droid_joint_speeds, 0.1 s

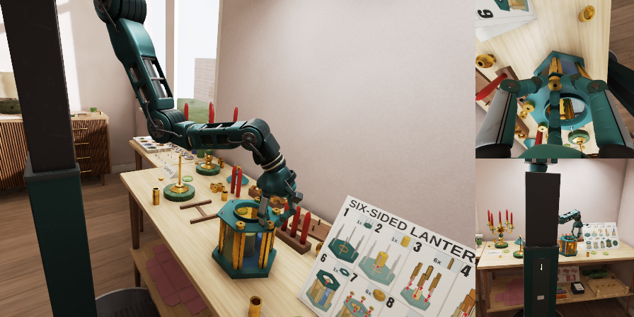R joints 61 22 81 12 -65 162, 335 -418 176, 0 0 -100, -72 70 0, 22, tips 0 -20 152, 17 10 152, -16 9 152. Torso joints 832. Base. Camera -101 -814 544, 58 75 -33, 81 -58 9

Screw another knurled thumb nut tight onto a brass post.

[0.28, 0.27, -0.39, 1.26, -0.79, -2.20, 0.84, 0.000, -0.020, 0.001, 0.015, -0.002, 0.005, -0.016, 0.003, 0.002, -0.001, 0.000, 0.000, 0.00]
